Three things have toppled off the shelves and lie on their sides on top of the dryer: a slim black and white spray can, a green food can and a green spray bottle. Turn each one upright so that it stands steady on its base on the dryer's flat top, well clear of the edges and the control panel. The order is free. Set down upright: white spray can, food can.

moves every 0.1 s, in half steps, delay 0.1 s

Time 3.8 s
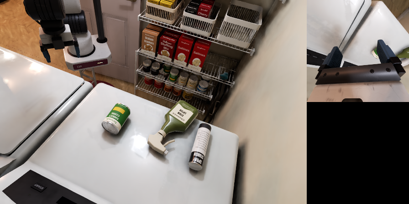C551 R427623397500600500592500538094e388521539

hold
R500500500500496500500
R502500499500492500500
R503500497498484501500
R505502496497472500500
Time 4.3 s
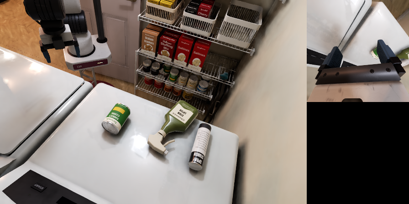C551 R428623397500600500590500544094e388521539

R506502495497464500500
R508502494497462500500
R509504492497462500500
R511504491497462500500
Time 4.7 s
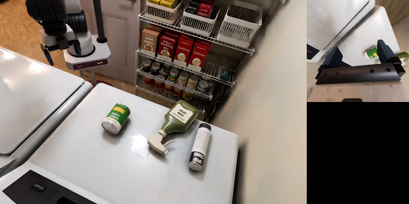C551 R429623395500600498574501567094e388521539

R514506489497462500500
R515506487497462500500
R515508487497462500500
R517508486499462498500
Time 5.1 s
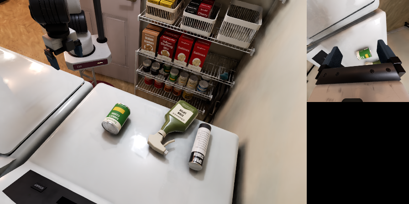C551 R432625393501600496553503585094e389522536

R520510484499462498500
R522510482499460498500
R523510481499460498500
R525512480499462498500
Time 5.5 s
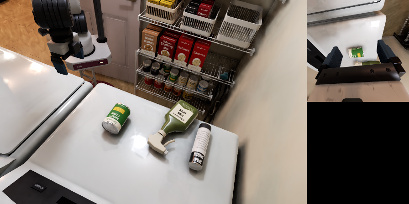C551 R437627389504600496526503596094e391523532

R528514480500462497500
R529516479500462497500
R529516476500462497500
R531514475500462497500
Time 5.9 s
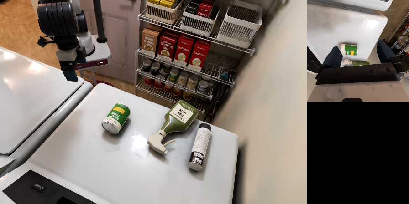C551 R443630385506600497498503600094e394525525

R534518475500462497500
R534520475500462497500
R534518472500460497500
R538522471500460497500
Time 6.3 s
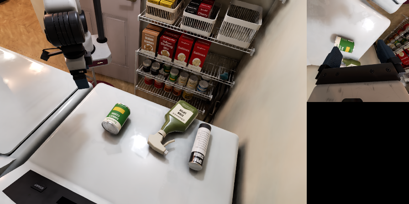C551 R450634379509600500470502595094e398528517

R540520470500462497500
R539524468502462499500
R539524468502462499500
R541526469503462497500
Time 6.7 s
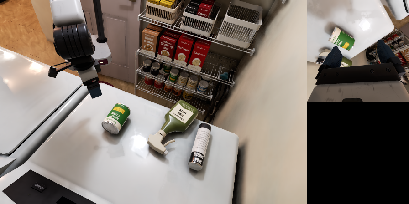C551 R458639372509599504444502583094e403532507

R543524467503462497500
R543528464503462497500
R543530464503462497500
R543532464504462499500
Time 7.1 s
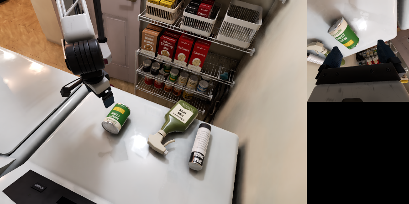C551 R468644365509599509423501564094e409538496

R542534466503462500500
R540534467503464500500
R534530472502472499500
R522524482502480499500
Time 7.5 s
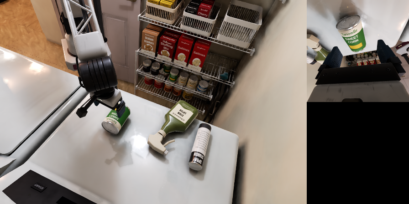C551 R476651358506599514409500542094e415545486

R511514491502490499500
hold
R502502499
hold
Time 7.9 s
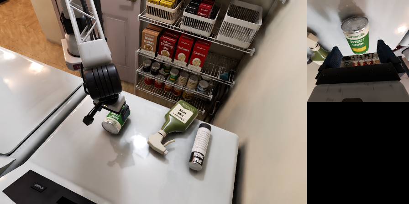C551 R477653357506599515407500538094e417547484

hold
R500508500
R500520500
R501540502500498500500
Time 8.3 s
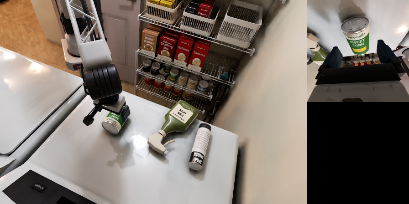C551 R478655357506599514408500538094e417547483

R503560503
R504570507
R504562507
R502542506
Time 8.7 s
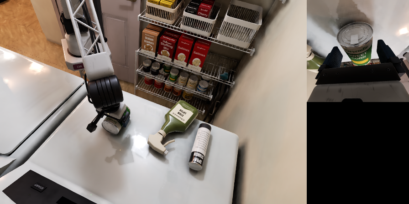C551 R478668358506599515407500537094e419550480

R501526504
R501512502
hold
R500500500500500500460
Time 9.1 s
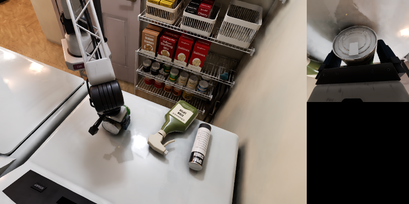C551 R478671359506599514407500537094e419551479

R500500500500500500460
R500500500500500500460
R500502500
hold
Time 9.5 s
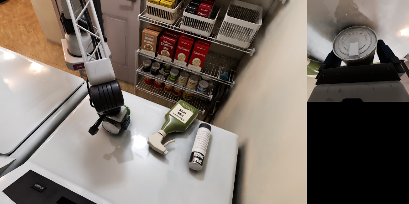C551 R478672359506599514407500537078e419551479

R500500500500500500460
R500500500500500500490
R500500500500500500490
R500500500500500500490
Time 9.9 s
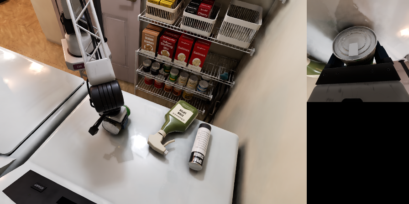C551 R478672359506599514407500537075e419551479

hold
hold
hold
hold
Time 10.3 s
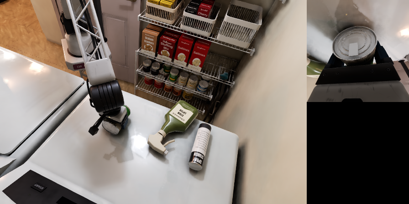C551 R478672359506599514407500537075e419551479

R500494500494500502500
R499484498488500505500
R499472496478500508500
R499462493470500511500
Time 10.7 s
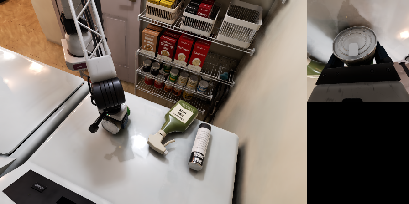C551 R478669358503600506407500537075e419549483

R498458491466500515500
R497460490461500516500
R495470488461500516500
R497476487461500516500
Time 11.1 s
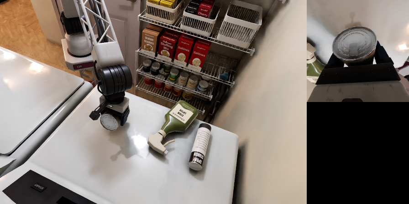C551 R477662356492597479407500537075e418544492

R496480485463500515500
R494480484462500513500
R494482484460500515500
R497482484461500516500
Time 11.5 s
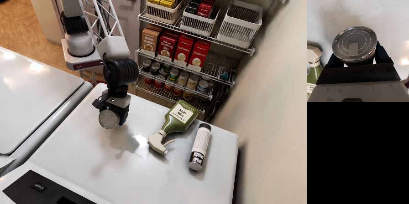C551 R476659353482587454407500537075e419542497

R496488485461500516500
R496488485461500516500
R496490485461500516500
R496492485461500516500
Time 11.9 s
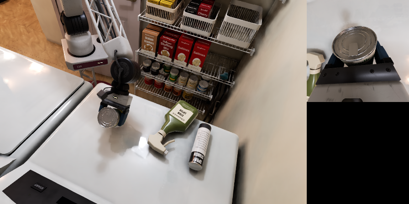C551 R475657349473568432407500537075e420544500

R496492485460500515500
R497496487460500515500
R497496490461500516500
R498500491461500516500
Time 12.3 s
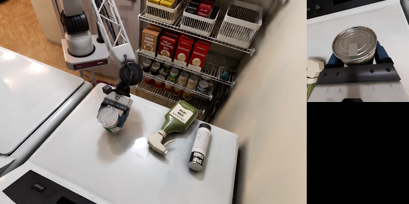C551 R474657347466544417407500537075e422549500

R498502491463500515500
R498502494466500512500
R499502498475500510500
R500502500482500507500
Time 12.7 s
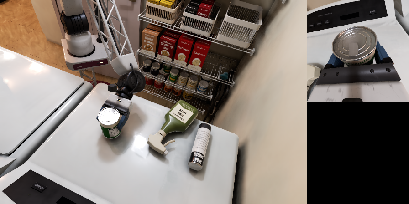C551 R474657345463520409407500537075e425555497

hold
hold
R500498500498500501500
R500498500
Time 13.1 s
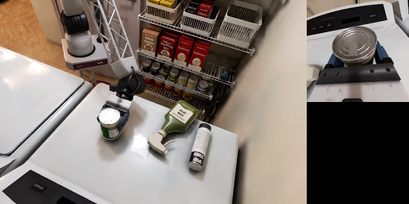C551 R474657345463515408407500537075e425556497

hold
R500498500
R499508498
R499516498
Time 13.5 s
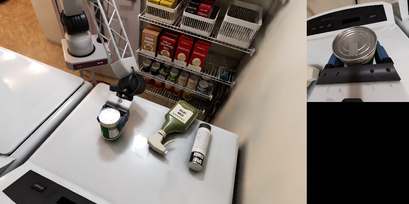C551 R474658345463515408407500537075e425556496

R499518498
R500514500500500500519
R500508500
hold
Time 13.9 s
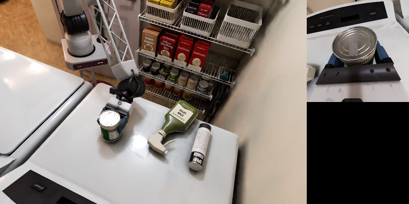C551 R474661345463515408407500537075e426557495

R500502500
hold
hold
hold
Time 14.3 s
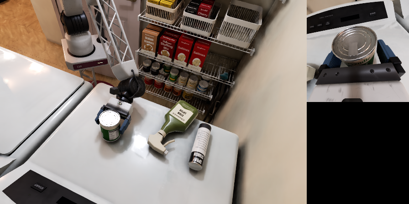C551 R474661345463515408407500537094e426557495

hold
R503498510
R509496524
R518492544
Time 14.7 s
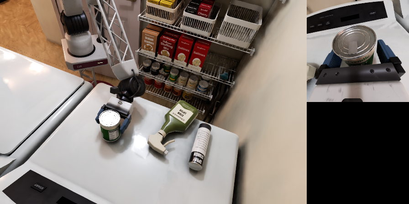C551 R475661347463515408407500537094e426557497

R527490561502500499500
R536490563512500495500
R542492554522502492486
R551492541530502489500
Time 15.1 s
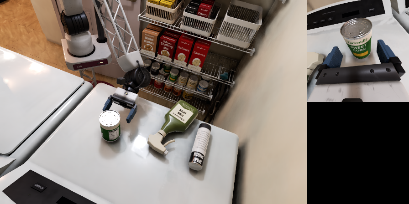C551 R482659360464523410407500538094e427552505

R560496529533500486500
R572494518536500484500
R579492511537500485500
R587492501537500485500
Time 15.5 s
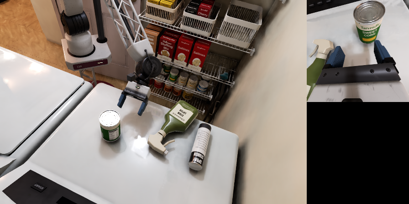C551 R496658364467549419408500538080e430548506

R591492495537500485500
R597492485537500485500
R601490482537500485500
R602492476536500484500
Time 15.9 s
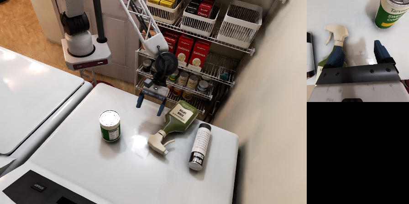C551 R517656362473571435408499538080e439550500

R601494472536500484500
R600496464537500485500
R598496461537500485500
R589498458536500484500
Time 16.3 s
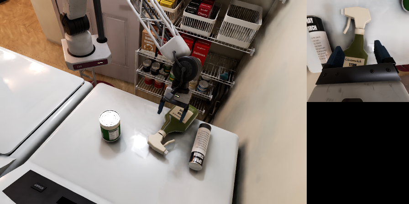C551 R538654355482588457408499538080e450559488

R583500456536500484500
R573504453534500485500
R566506454533500486500
R556508452533500486500e537602426
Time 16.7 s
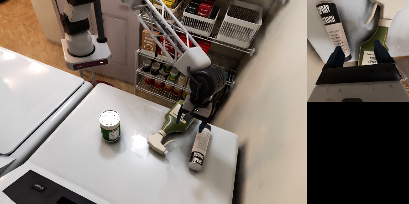C551 R554655346492598481407500538080e460574473

R548512448534500485500e533622421
R535516448534500485500e526626419
R523518450534502485500e522622420
R514516460527502488500e515596436
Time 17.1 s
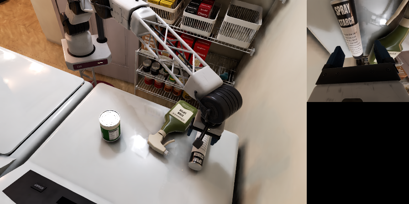C551 R563657335502600506407500538080e466600456

R503514472518500493500
R501506486509500495500
hold
hold
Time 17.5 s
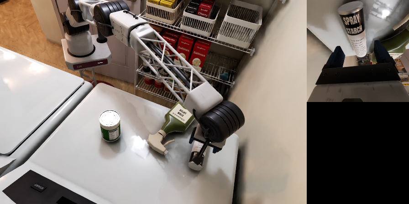C551 R564659331506599514408500538080e467608450

R498502501
hold
R500508500
R501520502
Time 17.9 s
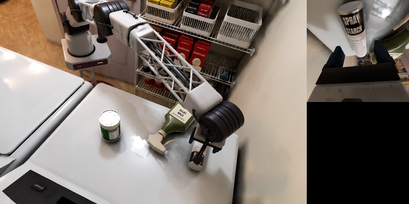C551 R563659331506599514408500538080e467608450

R502540506
R505556509
R505560509500498500500
R504554507
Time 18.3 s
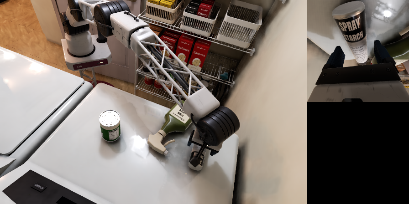C551 R564670333506599514407500538080e468609451

R502538506
R503520503
R501510502
hold
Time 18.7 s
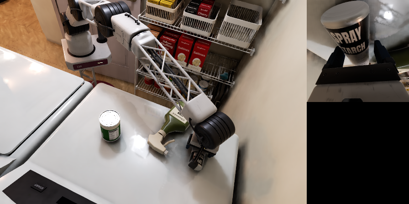C551 R564675334506599514407500537080e468610451

R500502500500500500460
R500502500500500500460
R500502500501500502460
R500502500501500502460
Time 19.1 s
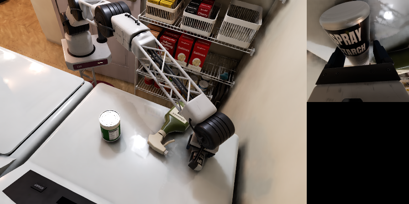C551 R565676334506599514407500537061e468610451

R500500500500500500460
R500500500499500498490
R500500500500500500490
R500500500500500500490
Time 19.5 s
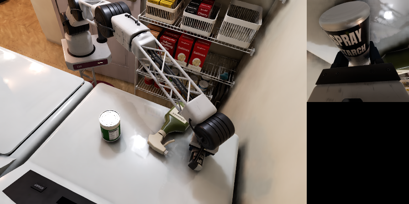C551 R565676334506599514407500537052e468610451

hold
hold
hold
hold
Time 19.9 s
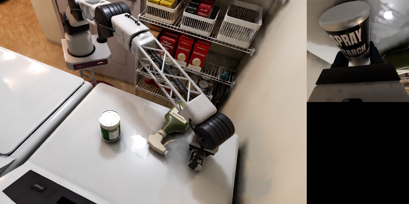C551 R565676334506599514407500537052e468610451

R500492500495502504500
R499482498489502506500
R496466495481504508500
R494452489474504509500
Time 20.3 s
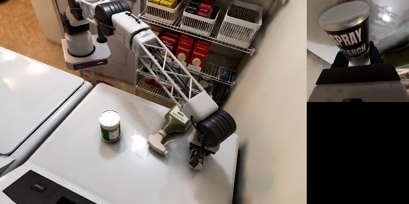C551 R564673333502600507408499539052e468607453

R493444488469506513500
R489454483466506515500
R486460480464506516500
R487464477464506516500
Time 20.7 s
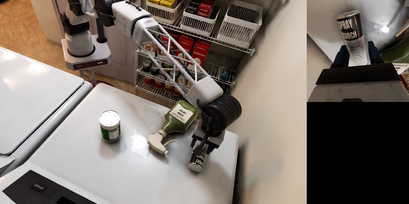C551 R562662330492598483410500543052e468599459

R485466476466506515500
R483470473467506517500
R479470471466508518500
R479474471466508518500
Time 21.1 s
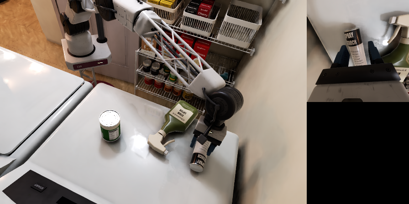C551 R558656324480590461412501547048e468596463

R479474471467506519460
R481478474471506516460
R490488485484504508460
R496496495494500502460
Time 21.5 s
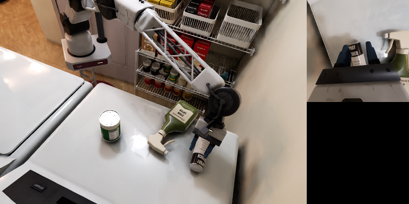C551 R555651319469578446414501550036e469596464

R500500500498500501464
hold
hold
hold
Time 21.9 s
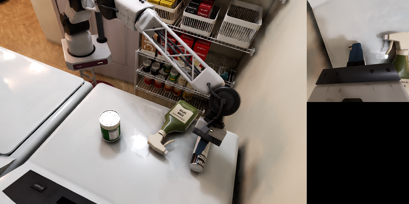C551 R555651319469577445414501550000e469596465

R504500505503500497540
R509502508509498495540
R513502513518496490540
R517504517525496487540
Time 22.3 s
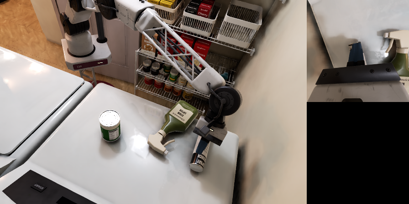C551 R556652320472582450413501549000e469596464

R518504519529496484540
R520510518530494483540
R516510516533494483540
R516510516533494483540
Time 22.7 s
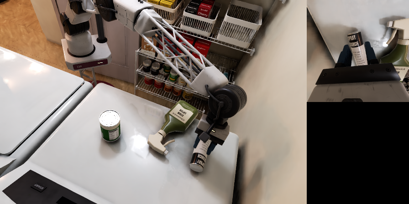C551 R560653324484594469411500546052e469597461

R514512514533494483528
R511514514533494483500
R511514514531496485500
R511516514533496486500
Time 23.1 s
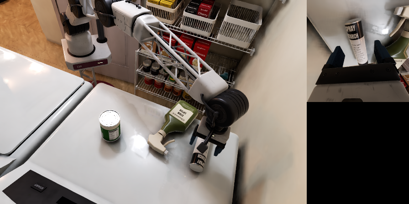C551 R563656328496600491410501543080e468602455

R509516511533496486500
R506516508528496487500
R505512506521496491500
R504508505513498494500
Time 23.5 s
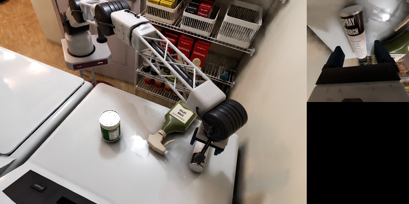C551 R565659330505599511408500540080e469609450

R503504503507498496500
R501502502
hold
hold
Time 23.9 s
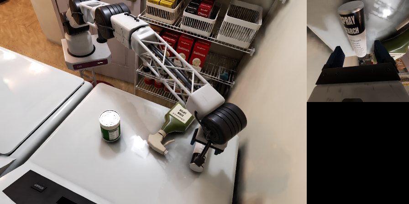C551 R565659330506599514408500539080e469610449

R501512502
R503526503
R502546506
R504556507
